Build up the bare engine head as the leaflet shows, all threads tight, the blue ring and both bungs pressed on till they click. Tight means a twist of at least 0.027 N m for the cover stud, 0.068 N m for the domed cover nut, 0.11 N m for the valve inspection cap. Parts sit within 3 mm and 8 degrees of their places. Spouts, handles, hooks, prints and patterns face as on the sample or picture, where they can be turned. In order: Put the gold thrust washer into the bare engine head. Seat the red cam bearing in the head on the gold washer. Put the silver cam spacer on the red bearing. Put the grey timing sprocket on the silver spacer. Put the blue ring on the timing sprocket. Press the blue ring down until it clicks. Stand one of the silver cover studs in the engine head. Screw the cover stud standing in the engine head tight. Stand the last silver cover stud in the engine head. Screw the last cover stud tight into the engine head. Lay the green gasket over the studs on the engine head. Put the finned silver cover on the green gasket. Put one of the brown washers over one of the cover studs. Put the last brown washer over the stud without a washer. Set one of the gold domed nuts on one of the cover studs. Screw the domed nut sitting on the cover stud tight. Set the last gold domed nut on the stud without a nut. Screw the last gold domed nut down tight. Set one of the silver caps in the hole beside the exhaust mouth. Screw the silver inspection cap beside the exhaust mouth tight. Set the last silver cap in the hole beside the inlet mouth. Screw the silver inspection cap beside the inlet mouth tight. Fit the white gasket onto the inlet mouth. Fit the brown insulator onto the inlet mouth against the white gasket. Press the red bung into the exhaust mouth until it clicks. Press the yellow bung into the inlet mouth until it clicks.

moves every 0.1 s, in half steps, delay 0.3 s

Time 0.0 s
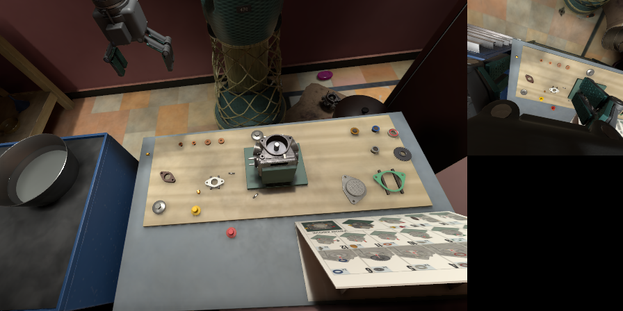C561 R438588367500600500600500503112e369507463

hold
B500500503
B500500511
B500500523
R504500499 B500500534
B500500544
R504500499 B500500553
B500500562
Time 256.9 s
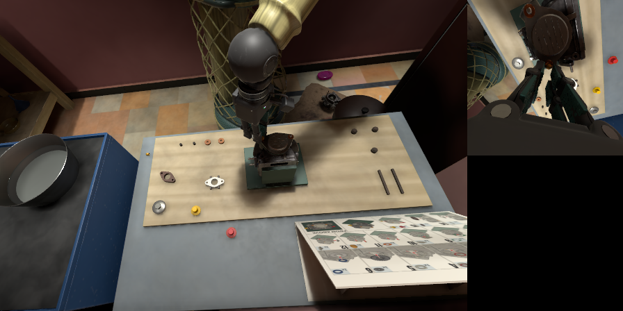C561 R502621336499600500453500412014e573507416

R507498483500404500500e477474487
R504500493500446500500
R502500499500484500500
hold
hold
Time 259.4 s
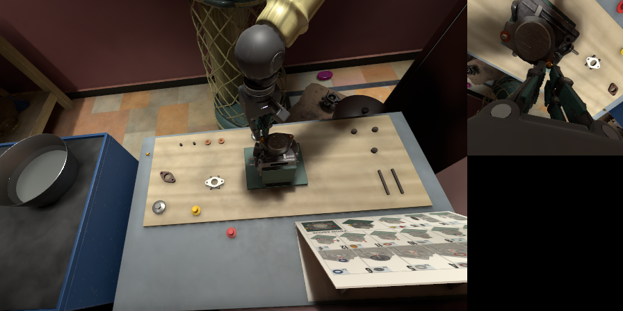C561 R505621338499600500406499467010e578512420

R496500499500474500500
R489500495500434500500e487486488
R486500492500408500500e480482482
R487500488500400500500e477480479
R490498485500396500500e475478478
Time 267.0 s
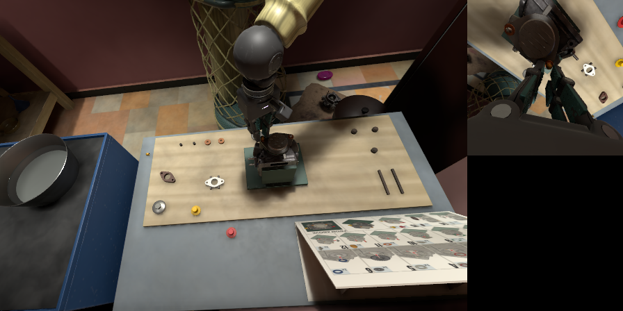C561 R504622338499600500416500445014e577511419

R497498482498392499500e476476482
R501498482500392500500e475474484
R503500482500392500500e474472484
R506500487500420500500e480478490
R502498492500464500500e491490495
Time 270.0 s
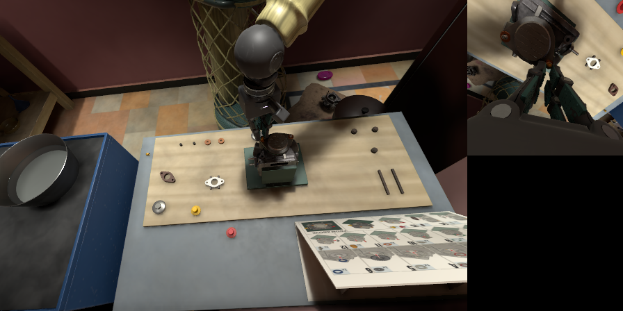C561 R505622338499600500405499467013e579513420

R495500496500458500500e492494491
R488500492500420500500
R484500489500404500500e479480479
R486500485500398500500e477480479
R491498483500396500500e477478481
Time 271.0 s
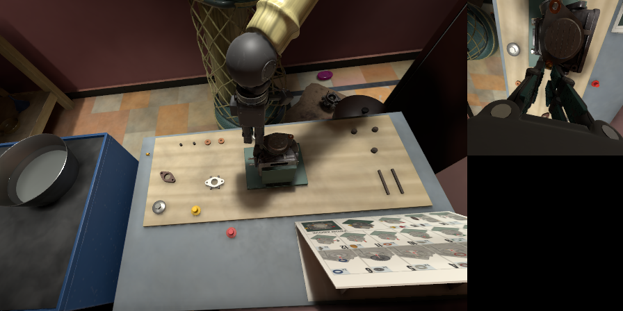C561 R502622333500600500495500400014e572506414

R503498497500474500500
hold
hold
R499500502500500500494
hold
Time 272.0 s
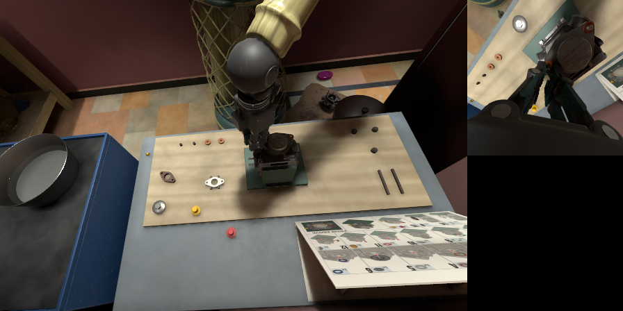C561 R503622330500600500553500415010e567501411

R496498520499602502497e525528516
R500498521500608500497e526528518
R504498520500608500497e527528521
R507498519500606500497e525526520
R511498518500602500497e523524519
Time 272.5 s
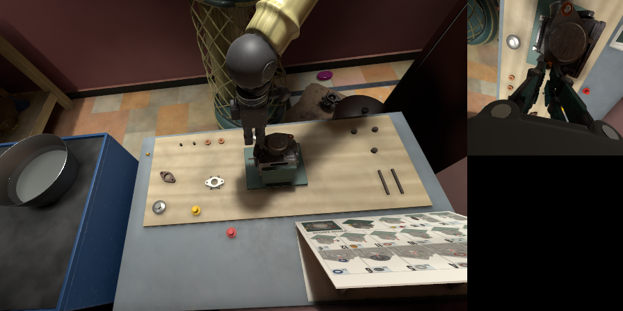C561 R502622334499600500494500400010e570505413

R512498514502602501497e521522519
R516498511502598501497e520520518
R510498507500566500500e511512512
Re503504503
R499498502501504498500
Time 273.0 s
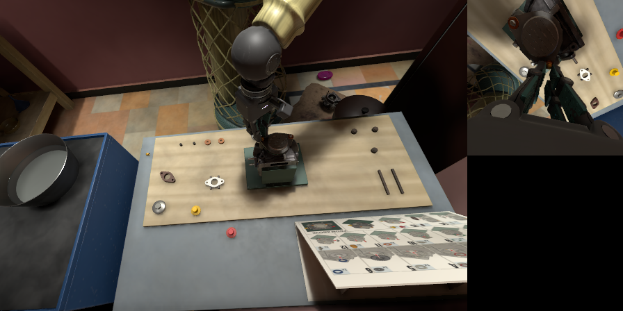C561 R504622338499600500414499449010e577511419

R499498502500502500497
hold
R499498502500500500500
R499498502500498500510
R499498502500500500504
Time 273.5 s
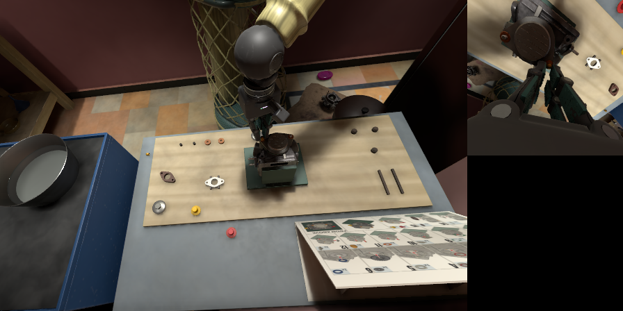C561 R505622338499600500405499468010e579513420

R499498502500498500500
R497500497500466500500
R490500493500426500500e486486485
R484500489500406500500e482484482
R485500487500400500500e477480479
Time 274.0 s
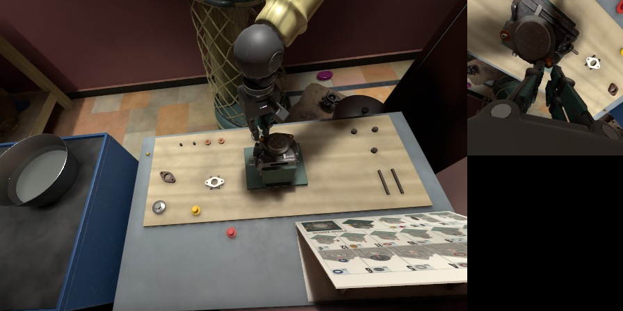C561 R505621339499600500407499464014e579513420

R490500485500396500500e477478481
R495498482500394500500e477478481
R497498482500394500500e476474482
R502498480500392500500e475470484
R503500482500392500500e475474484
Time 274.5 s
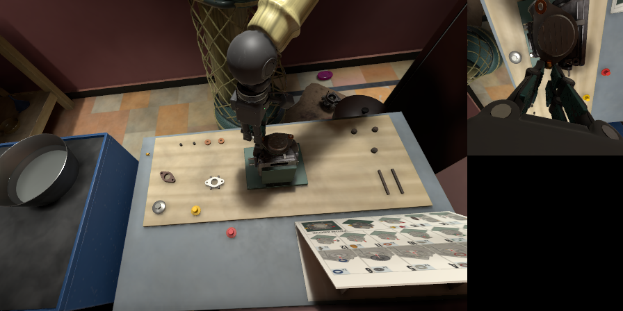C561 R502622335499600500471500404014e573508415

R506500487500424500500e484482491
R504498495500468500500e493492496
hold
hold
R499500502500500500493
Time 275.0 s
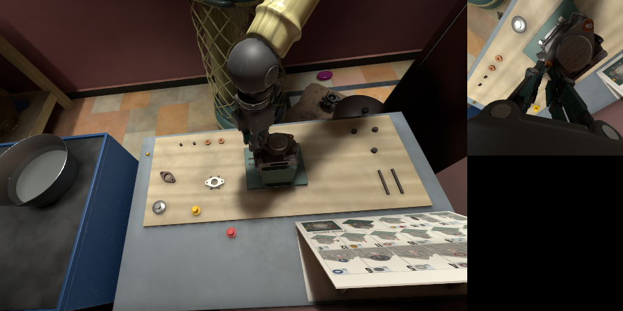C561 R502622330499600500552500415014e567502411

hold
hold
hold
R499498502500502500497
R498498508500532500500
R494498515500576500500e519522512
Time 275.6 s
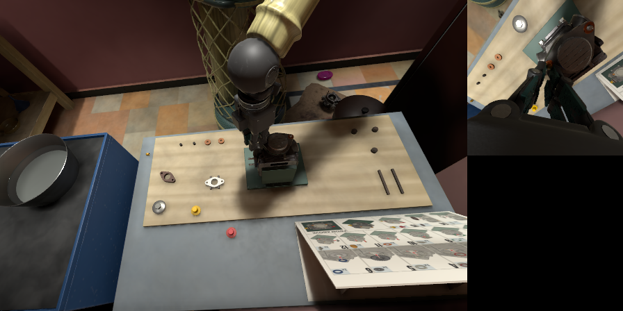C561 R503622330499600500553501415010e567501411

R496498520500602500500e526530516
R498498520499608502500e528530519
R502498521499608502500e527526521
R507498519500606500500e525526520
R509498517502602501500e523524519
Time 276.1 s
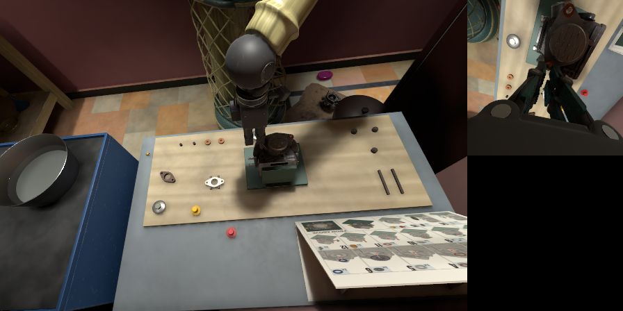C561 R502622333500600500498500400009e570505413

R512498514502600501500e521524519
R515498513500600500500e520522518
R512498510500574500500e513516512
R505498506500532500500
hold
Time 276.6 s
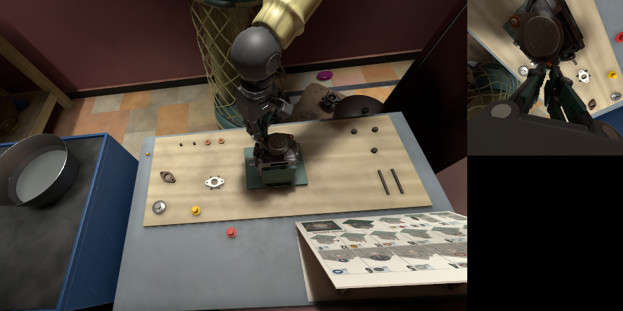C561 R504622338499600500416499446009e577511418

R499498502
R499498502501500498505
hold
hold
hold
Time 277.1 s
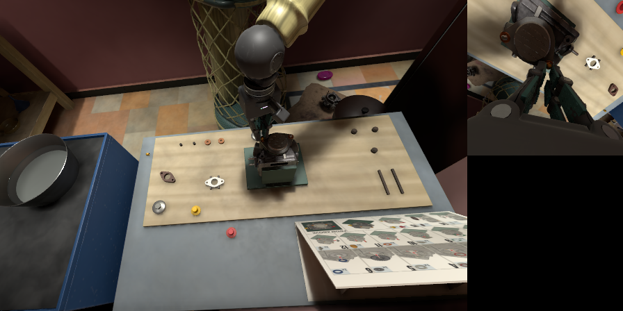C561 R505622338499600500405499467009e579513420

hold
R496500499500474500500
R489500495499434502500e489490488
R486500490500408500500e484486483
R488500486500400500500e479482479
R488500484500396500500e479478481
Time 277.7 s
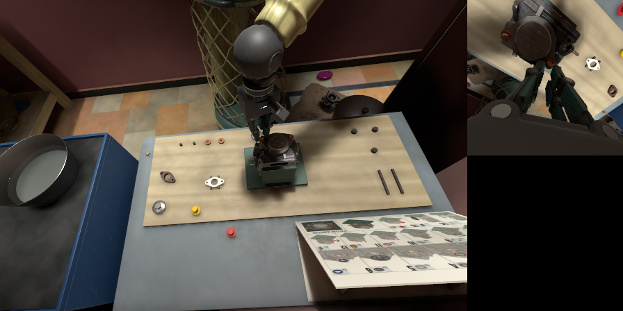C561 R505622338500600500408500461014e578512420

R492498483500394500500e477476481
R495498482500394500500e478476483
R501498482500392500500e477474485
R506500481500392500500e477472487
R504498487499416502500e480478490
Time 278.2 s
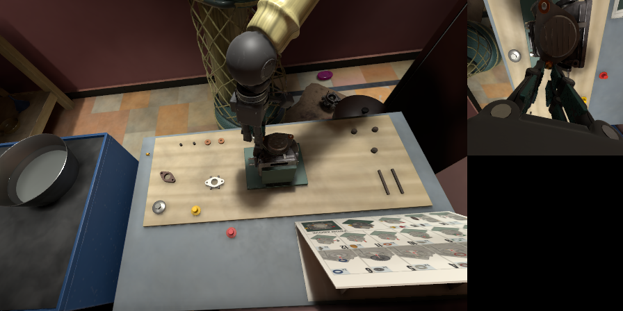C561 R502622334500600500477500403014e572507414

R502498494500460500500e491488495
R500498500500490500500
hold
hold
R500500500500500500494
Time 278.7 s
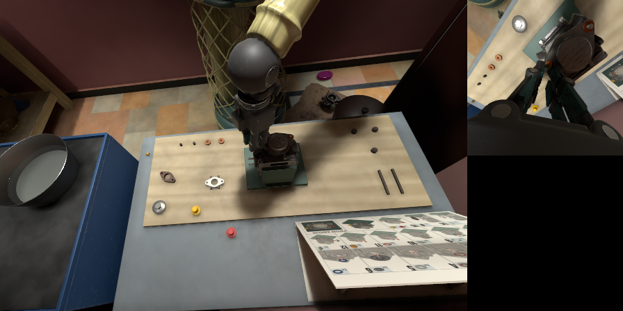C561 R502622330499600500552501415014e567502411

hold
hold
R499498502500500500497
R499498502500500500497
R499498502500500500497
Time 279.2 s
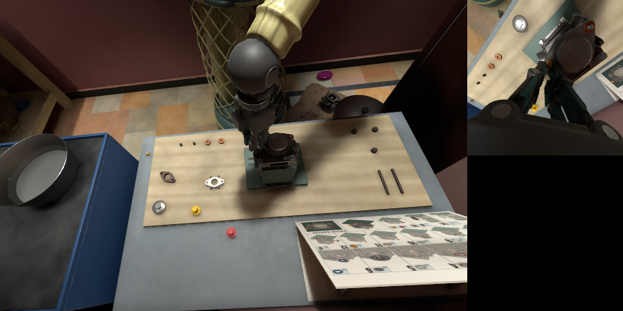C561 R502622330499600500553501415010e567502411

R498498506500524500497
R496498513500568500500e517516511
R496498520500598500500e525528516
R500498521500608500500e526528518
R504498522500608500500e527526521
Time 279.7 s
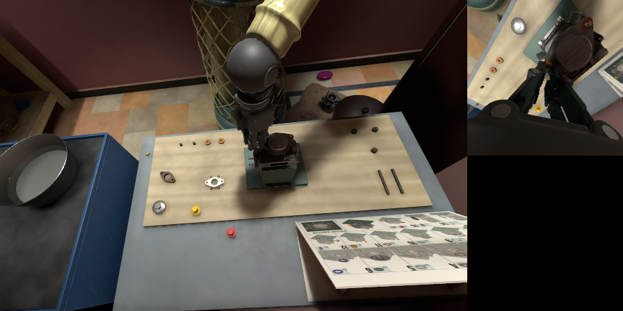C561 R502622331499600500541500409010e568502411

R507498519500606500500e525524520
R509498517502604501500e523522519
R512498514502602501500e521522519
R515498513500600500500e520522518
R514498508500580500500e516516515
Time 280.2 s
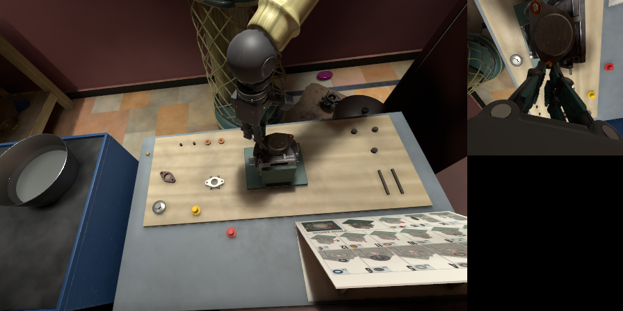C561 R503622336500600499445499416010e574509416

R507498504500540500500e507508506
hold
hold
R500498500501500498500
hold
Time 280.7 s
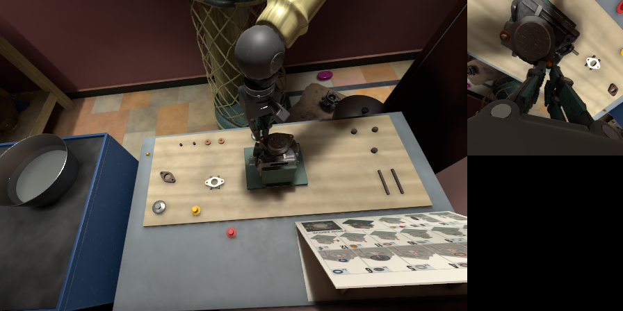C561 R505622338499600500406499467010e579514420

R500498500500500500504
hold
hold
hold
R498500499500482500500
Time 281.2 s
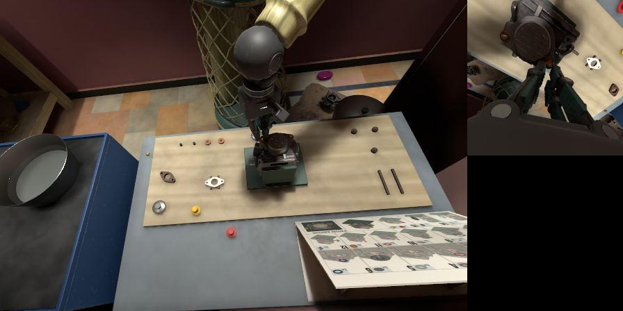C561 R505622338499600500405500467014e579514420

R491500495500442500500e490490491
R486500492500412500500e484482485
R484500489500400500500e480480482
R488498486500398500500e479478481
R492498483500396500500e477478481
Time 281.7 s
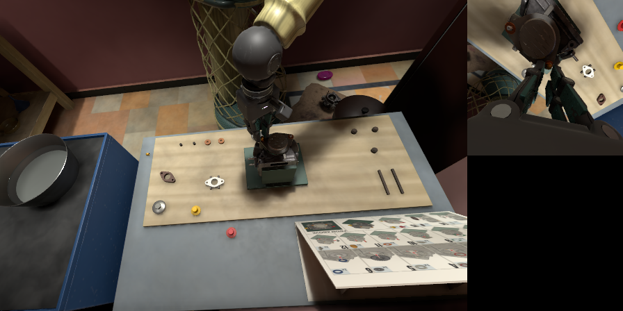C561 R504622338499600500419499442014e578512419

R495498482500394500500e477476481
R499500481500392500500e478476483
R506500481500390500500e477474485
R505500485500408500500e481478488
R504498493500450500500
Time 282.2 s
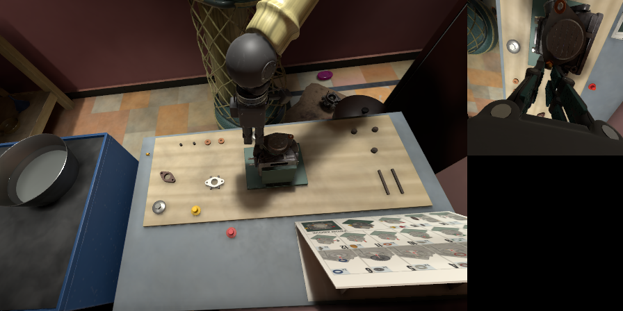C561 R502622333499600500503500400014e572507414

hold
hold
hold
R500500500500500500494
hold
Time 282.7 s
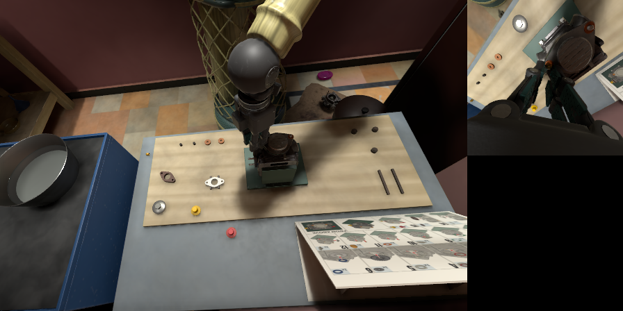C561 R503622330499600500553501415014e568502411

hold
hold
R499498504500518500500
R497498511500558500496e512514508
R495498517500592500504e523524515
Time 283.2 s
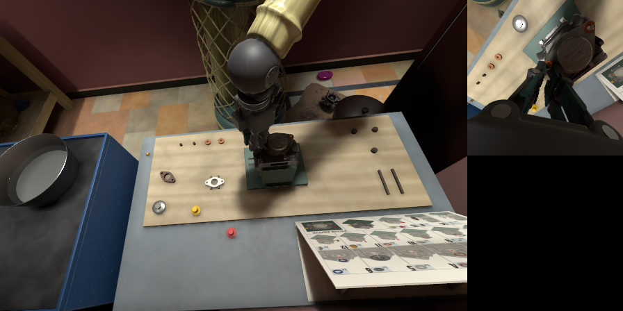C561 R502622330499600500553501415010e568502411

R498498520500606500500e528528519
R502498521500606500500e526526518
R506498521500604500500e523524519
R509498517502602501500e523522519
R512498516502602501500e521522519
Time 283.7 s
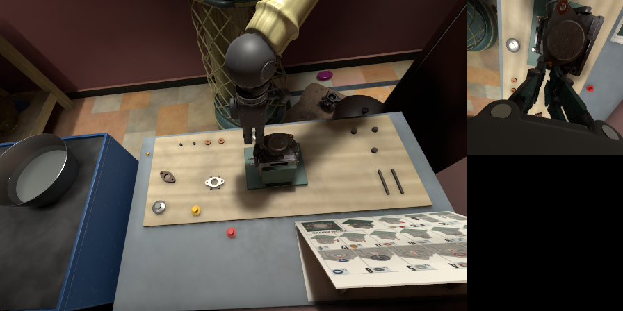C561 R502622334500600500486500401010e571506414

R512498514500592500500e518518518
R508498509500556500500e508510509
Re500500500
hold
hold
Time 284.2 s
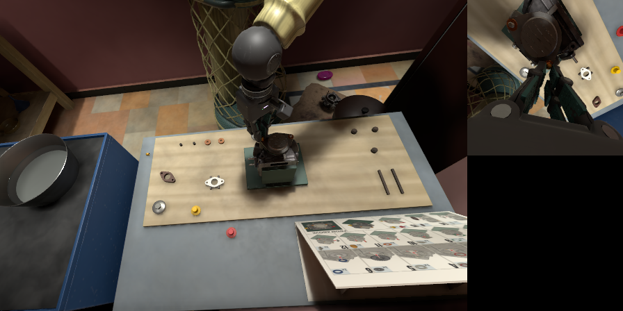C561 R504622338499600499414499448009e578513419

R499498502500500500510
R499498502500500500505
hold
hold
hold
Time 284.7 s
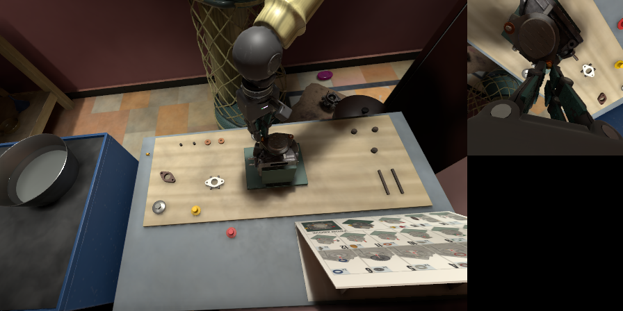C561 R504622338499600500413499451017e578513419

hold
hold
hold
R500500500500492500500
R495500496500458500500e492494491
R490500491500424500500e486488485
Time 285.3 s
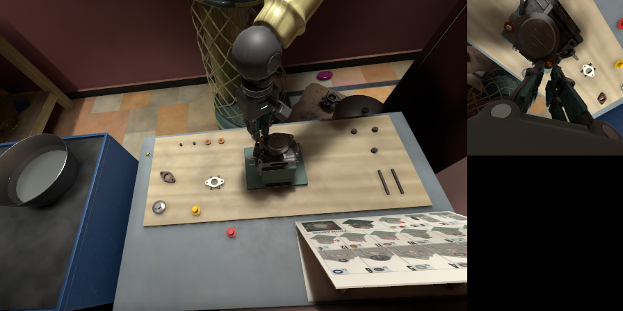C561 R504622338499600500413499451014e578512419

R489500486500410500500e480484482
R492498485500408500500e480478484
R494498484500408500500e480480484
R496498486500416500500e482482484
R500500494500450500500e490488493
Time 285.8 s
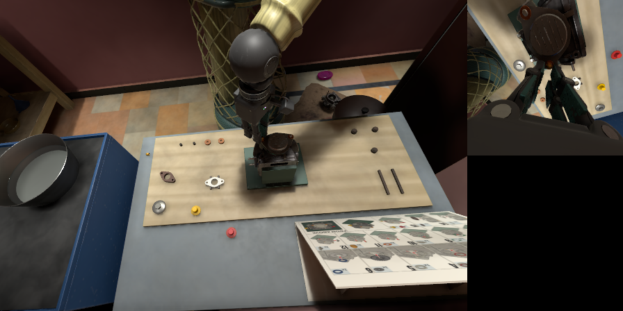C561 R503622336499600500445500417014e575510417

R501498498
R499498502500498500500
hold
hold
R500500500500500500492
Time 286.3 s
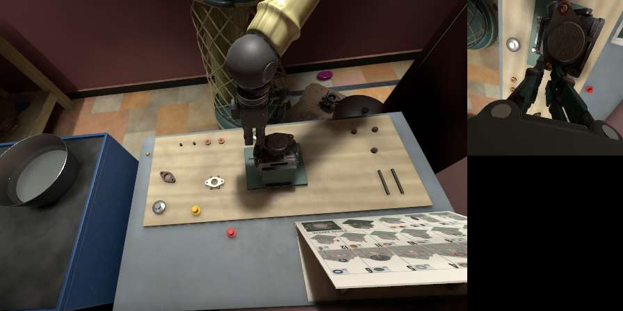C561 R502622333499600500499500400014e571506414

hold
hold
hold
R502500501500500500497
R502500501500500500497
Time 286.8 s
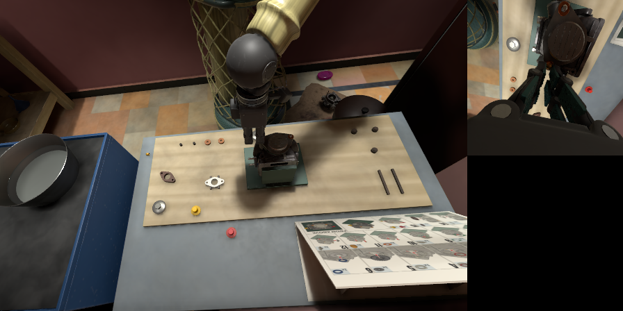C561 R502622333499600500499500400009e571506414

R502500501500500500497
R500500500500500500497
R500500500500500500497
R501500502500510500497
R502500509500546500497e514514510
R504500516500582500500e521522515
R508500517500598500500e524526518
R510500515500600500500e523524519
R512500514500600500500e520520518
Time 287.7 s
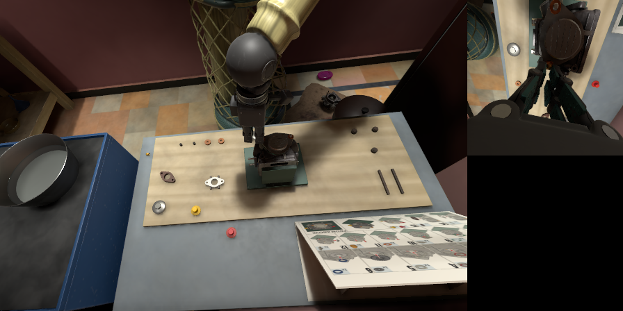C561 R502622334500600500477500403009e572507414

R514500510502590501500e516518515
R508500507502554501500e510512509
Re502506501
hold
hold
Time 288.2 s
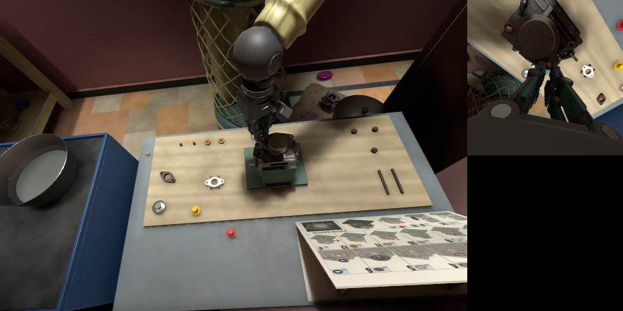C561 R505622338499600500411499455010e578513419

R499500502500500500510
R499500502500500500504
hold
hold
R500496500
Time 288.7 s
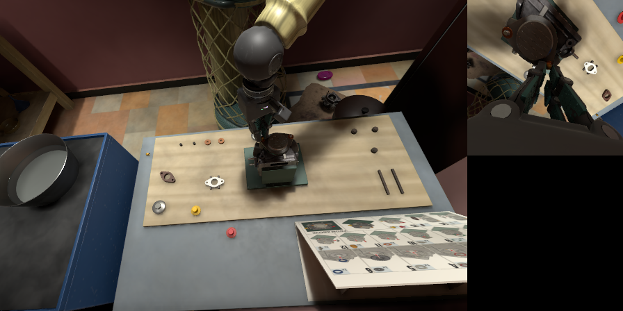C561 R505622338499600500409499458013e578514420

R500490500
R500486500
R500484500
R500484500
hold
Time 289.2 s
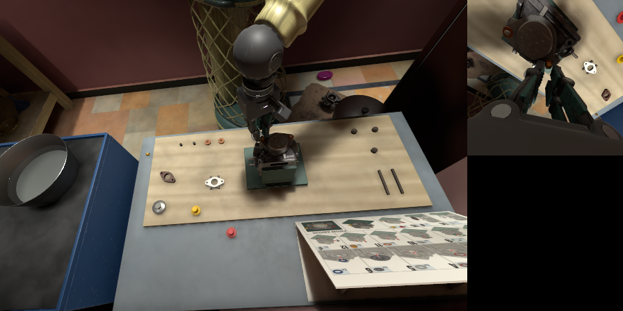C561 R505621338499600500410499457014e578513420

hold
R498498501500498500516
R485496502501492502500
R465492504502482507500e495504490
R432496505505468512500e487508475
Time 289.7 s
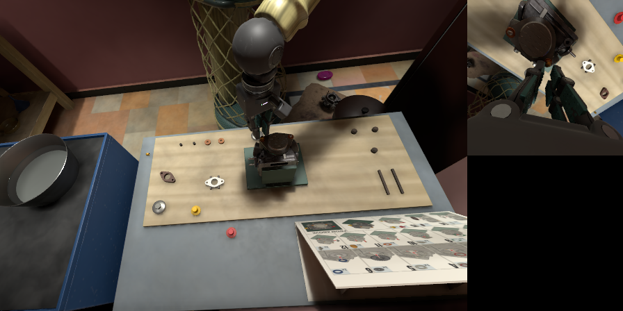C561 R505618338499600500410499457014e578511420

R403502504506456514500e477512460
R386512506509450517500e469518449
R379522506511448518500e465522444
R381528506512448516500e458522439
R381530508512450514500e454522438
